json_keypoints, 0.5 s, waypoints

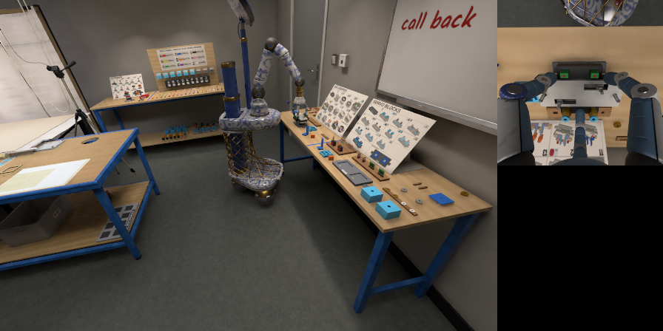R 379 20 804, 1 1 -100, 12 99 1, 80, tips 0 -48 147, 42 24 147, -42 24 147. Base. Camera 429 -1674 1392, -25 81 -53, 97 24 -9
{"arm": {"points": [377.3, 19.0, 923.8, 372.7, -30.1, 803.5, 384.8, 69.5, 804.2], "thumb": [0.0, -48.1, 146.9], "index": [41.8, 24.3, 146.7], "middle": [-41.6, 24.0, 146.9]}, "base": [0.0, 0.0, 0.000]}

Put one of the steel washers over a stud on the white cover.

{"arm": {"points": [377.9, 18.9, 952.8, 372.6, -29.7, 832.3, 384.6, 69.6, 833.3], "thumb": [0.0, -48.1, 147.1], "index": [40.8, 24.3, 146.7], "middle": [-42.0, 24.7, 146.9]}}
